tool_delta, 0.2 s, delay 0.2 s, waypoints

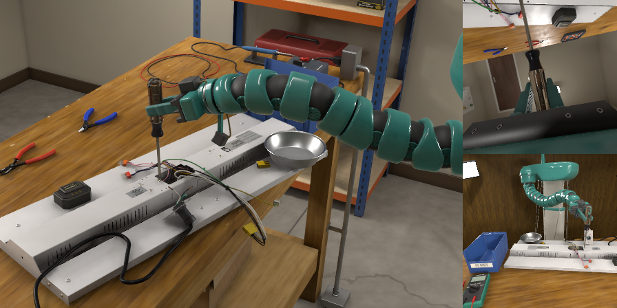R -133 582 1221, -86 36 37, -40 0 -92, 25. Camera 808, 2 49 87, 100 -3 0

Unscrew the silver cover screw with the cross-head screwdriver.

R504500485541490519475
